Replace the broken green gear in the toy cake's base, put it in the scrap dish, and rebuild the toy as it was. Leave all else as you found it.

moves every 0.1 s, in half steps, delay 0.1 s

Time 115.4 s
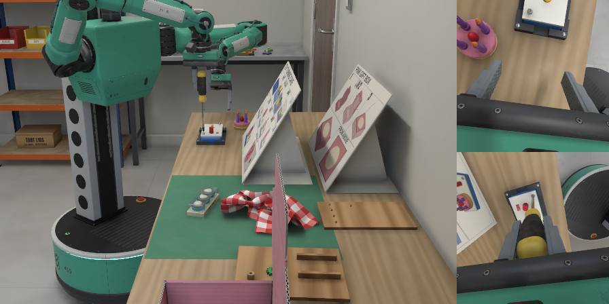C520 R474601682500600500403500523029e390518652 L484631735499586450400500502085e524576846

R496498501500560500500
R496498501500522500500
hold
hold
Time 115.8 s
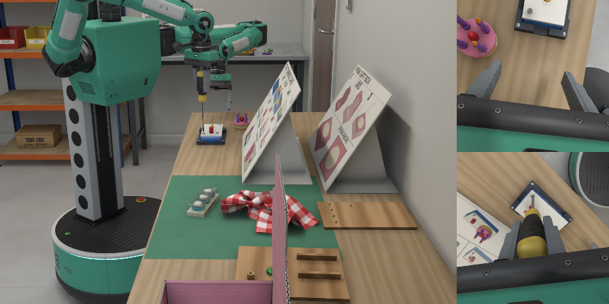C520 R474601682500600500423500564029e391513657 L484631735499586450400500502085e524576846

R499508502
R500516500
R498512499
hold
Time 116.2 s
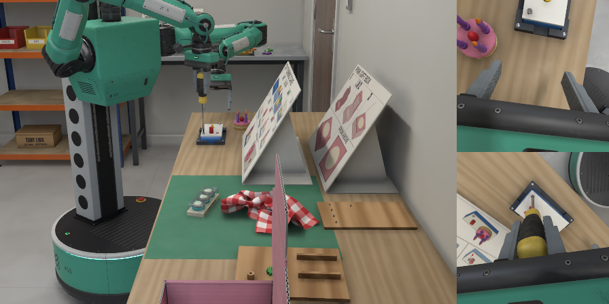C520 R474603682500600500423500564029e391514656 L484631735499586450400500502085e524576846

hold
hold
R498504499500456500500e502516486
R498504499500412500500
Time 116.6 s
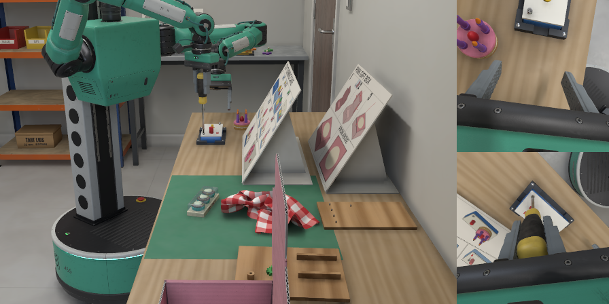C520 R474603682500600500423500564029e391514656 L484631735499586450400500502085e524576846

R499504497502396501500e501540465
R497504497502394501500
R499504497502394501500e502540469
R498504499502392501500
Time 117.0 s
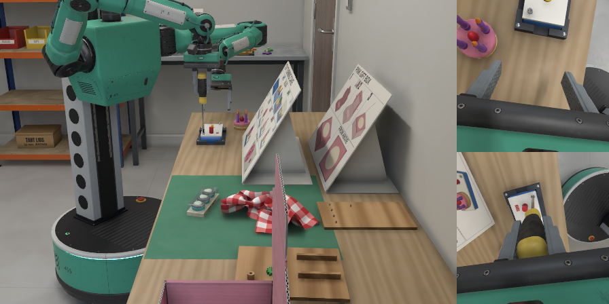C520 R474603682500600500400500500029e391521650 L484631735499586450400500502085e524576846

R498504499502392501500e504538474
R498504499500392500500
R498504499500394500500e507538479
R498504499502392501500
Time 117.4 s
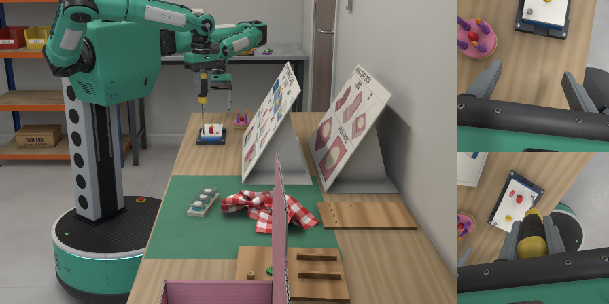C520 R475603682500600500429500429029e392528645 L484631735499586450400500502085e524576846

R498504499502392501500e508534484
R498504499500394500500
R497504501500394500500e509532486
R498504499500394500500
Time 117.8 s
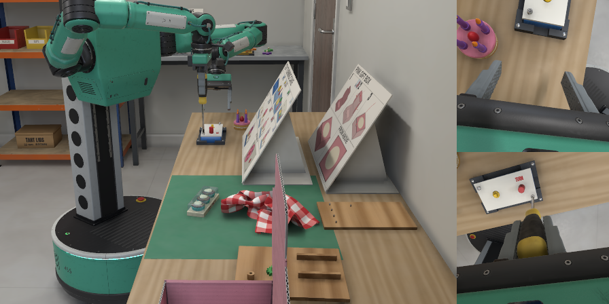C520 R475603682500600500500500400029e392535641 L484631735499586450400500502085e524576846

R498504499500392500500e509530490
R498504499500392500500
R497504501498392499500e509528492
R497504501500392500500
